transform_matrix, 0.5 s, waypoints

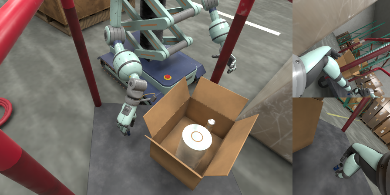R 403 -507 219, -2 -1 -100, 31 -95 0, 23, tips 15 20 125, 15 73 125, 6 44 74, -10 40 66. L 466 106 338, -11 -98 17, -99 11 3, 96, tips 15 12 123, 21 -106 124, 4 -106 125, -13 -107 122. Camera 777 -740 935, -49 45 -75, 66 75 1
right matrix: 0.951 0.309 -0.019 0.403 0.309 -0.951 -0.009 -0.507 -0.021 0.003 -1.000 0.219; gripper: 0.023; thumb: 0.015 0.020 0.125; index: 0.015 0.073 0.125; middle: 0.006 0.044 0.074; ring: -0.010 0.040 0.066
left matrix: 0.052 -0.993 -0.106 0.466 0.169 0.114 -0.979 0.106 0.984 0.033 0.174 0.338; gripper: 0.096; thumb: 0.015 0.012 0.123; index: 0.021 -0.106 0.124; middle: 0.004 -0.106 0.125; ring: -0.013 -0.107 0.122

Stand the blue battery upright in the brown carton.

right matrix: 0.958 0.287 -0.006 0.403 0.287 -0.958 0.001 -0.507 -0.005 -0.003 -1.000 0.218; gripper: 0.019; thumb: 0.015 0.026 0.125; index: 0.015 0.069 0.125
